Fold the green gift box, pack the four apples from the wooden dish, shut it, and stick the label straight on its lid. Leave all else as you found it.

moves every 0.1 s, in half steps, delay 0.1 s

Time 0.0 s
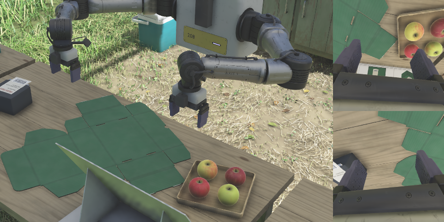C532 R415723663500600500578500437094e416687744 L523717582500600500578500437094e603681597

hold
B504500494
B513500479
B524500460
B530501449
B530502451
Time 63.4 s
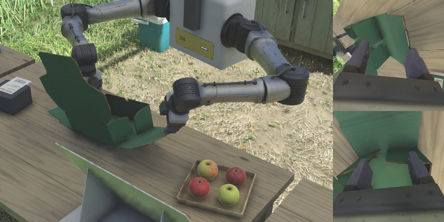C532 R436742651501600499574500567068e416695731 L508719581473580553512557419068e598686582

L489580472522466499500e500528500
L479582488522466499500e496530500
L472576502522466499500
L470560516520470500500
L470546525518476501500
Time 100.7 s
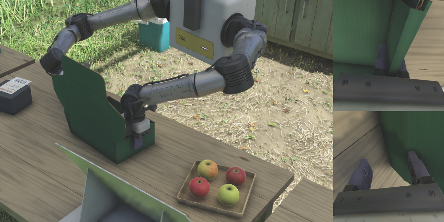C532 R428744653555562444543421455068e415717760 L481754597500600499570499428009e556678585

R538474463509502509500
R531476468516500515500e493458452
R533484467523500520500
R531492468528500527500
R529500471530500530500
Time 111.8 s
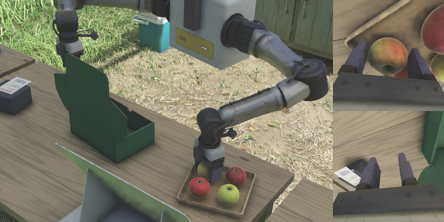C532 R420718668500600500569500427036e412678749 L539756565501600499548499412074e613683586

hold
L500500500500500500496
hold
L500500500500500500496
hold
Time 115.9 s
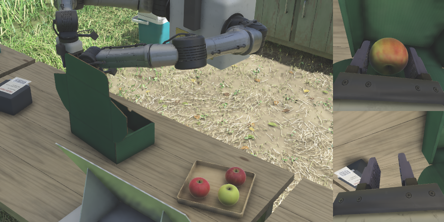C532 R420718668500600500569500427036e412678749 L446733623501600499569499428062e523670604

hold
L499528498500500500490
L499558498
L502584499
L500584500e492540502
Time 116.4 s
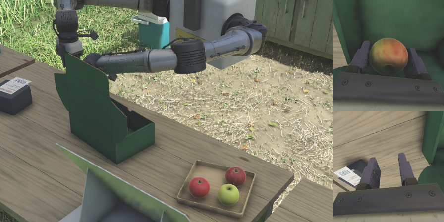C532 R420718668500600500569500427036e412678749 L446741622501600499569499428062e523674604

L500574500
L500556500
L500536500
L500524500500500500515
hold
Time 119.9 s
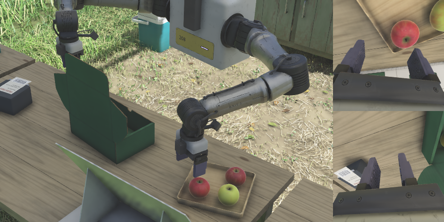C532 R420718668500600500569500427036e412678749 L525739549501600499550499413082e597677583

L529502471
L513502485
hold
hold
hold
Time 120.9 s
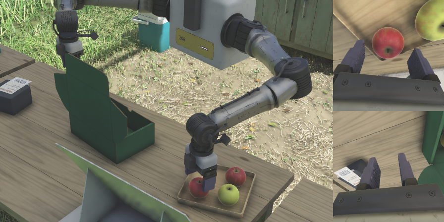C532 R420718668500600500569500427036e412678749 L531748544501600499548499413082e600680582

L502540499
L500520500
L500508500500498500495
hold
L500498500500500500496
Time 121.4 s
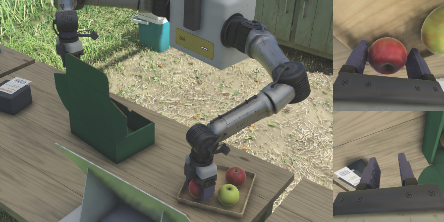C532 R420718668500600500569500427036e412678749 L531756544501600499548499412073e598684582

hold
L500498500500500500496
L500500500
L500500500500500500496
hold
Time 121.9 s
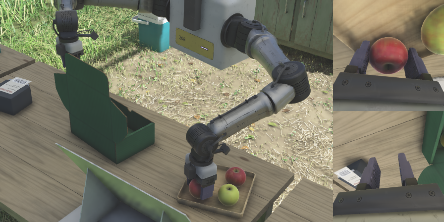C532 R420718668500600500569500427036e412678749 L531755544501600499548499412063e598684582

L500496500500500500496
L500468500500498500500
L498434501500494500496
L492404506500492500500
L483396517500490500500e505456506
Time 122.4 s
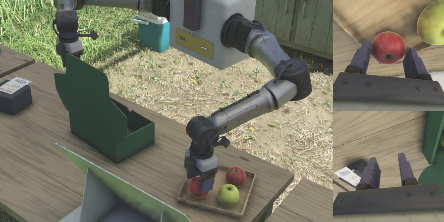C532 R420718669500600500569500427036e412678749 L531747544501600499550499414064e600682582

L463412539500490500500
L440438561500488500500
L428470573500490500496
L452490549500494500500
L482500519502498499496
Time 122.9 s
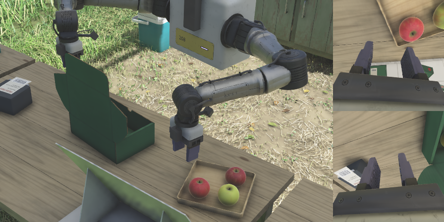C532 R420718668500600500569500427036e412678749 L518730556501600499558498418054e596673583

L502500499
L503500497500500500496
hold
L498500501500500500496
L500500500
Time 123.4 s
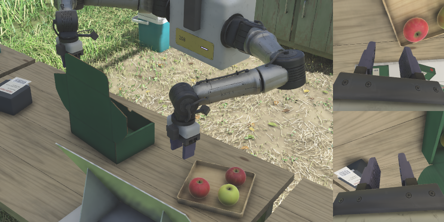C532 R420718668500600500569500427036e412678749 L518730557501600499558499419043e595673583

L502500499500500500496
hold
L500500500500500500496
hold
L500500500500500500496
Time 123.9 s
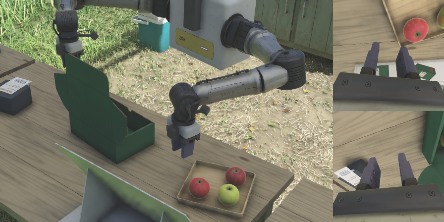C532 R420718668500600500569500427036e412678749 L518730557501600499558499419034e595673583

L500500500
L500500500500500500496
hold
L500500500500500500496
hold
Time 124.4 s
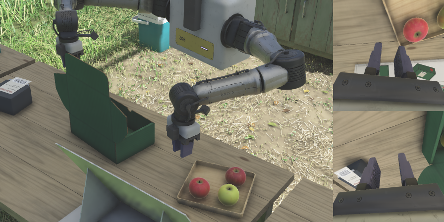C532 R420718668500600500569500427036e412678749 L518730557501600499558499419023e595673583

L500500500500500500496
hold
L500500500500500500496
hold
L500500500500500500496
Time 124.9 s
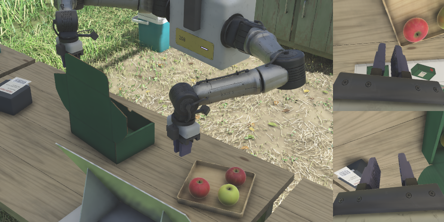C532 R420718668500600500569500427036e412678749 L518730557501600499558499419015e595673583

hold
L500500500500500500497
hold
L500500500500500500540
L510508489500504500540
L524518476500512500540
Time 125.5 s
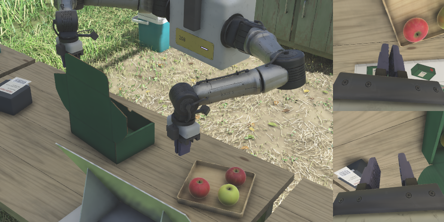C532 R420718668500600500569500427036e412678749 L518730557501600499558499419005e595673583

L535526462500518500540
L541530455501520502540
L539530456501518502540
L537528461500516500540
L527520472500514500540
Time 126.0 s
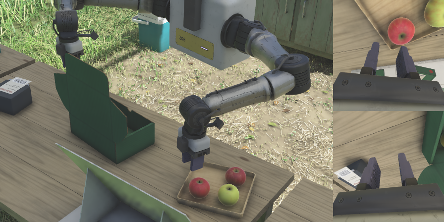C532 R420718668500600500569500427036e412678749 L526736548500600500547500412039e599678583

L519514480500510500534
L510508489
hold
L500500500500500500500
hold
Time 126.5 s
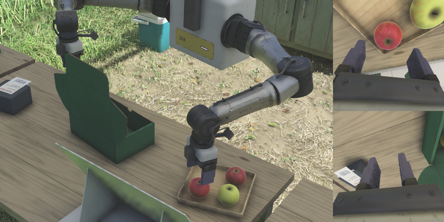C532 R420718668500600500569500427036e412678749 L531740543500600500540500408082e601680583

L498500501
L498516501e496496500
L498538501
L498560501
L499572503500500500496
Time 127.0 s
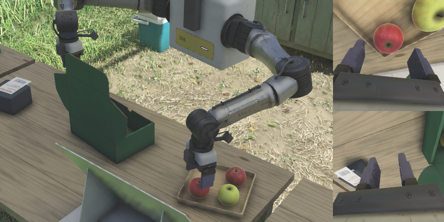C532 R420718668500600500569500427036e412678749 L530744543500600500540500408082e600680583

L499564503
L500546500
L499524498500500500496
L500508500500500500495
hold
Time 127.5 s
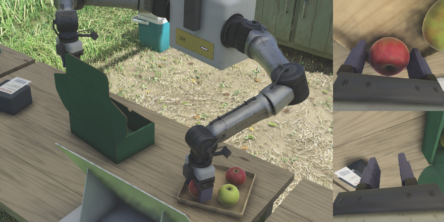C532 R420718668500600500569500427036e412678749 L530757543500600500540500408073e598685582

L500500500500500500496
hold
L500500500500500500496
hold
L500500500500500500496
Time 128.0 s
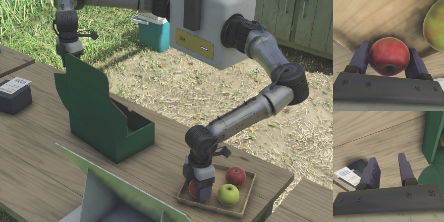C532 R420718668500600500569500427036e412678749 L530757544500600500540500408065e598685582

hold
L500500500500500500496
hold
L500498500500500500496
L500482500500498500500
L500460500500496500500
L498428501500492500505e511470504
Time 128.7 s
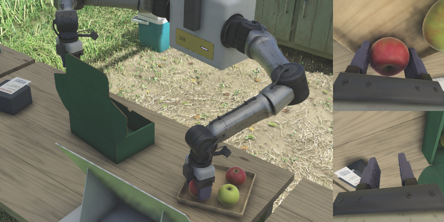C532 R420718669500600500569500427036e412678749 L530756544500600500540500409063e598685582

L495406504500490500500e511462506
L482400517500488500500e502462504
L466412536500486500500e493466503
L446438556500486500500e476468500
L431468570502486499500
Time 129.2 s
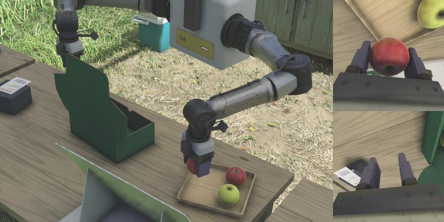C532 R420718668500600500569500427036e412678749 L527734547500600499549500413062e599676583

L423490577502488499500
L422498578500488500500
L424500579500488500500e442486498
L424500579501488502500e436482501
L423498577501490502500
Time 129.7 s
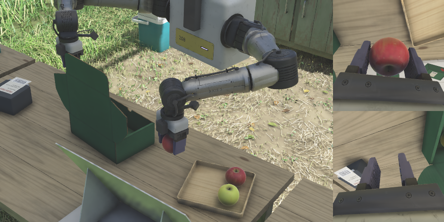C532 R420718668500600500569500427036e412678749 L508730566501600500559499419062e587672582

L423500577500490500500
L423500577500488500500
L421500576501488502500e422488512
L419502573501490502500e415488517
L416504570500494500500e411492522
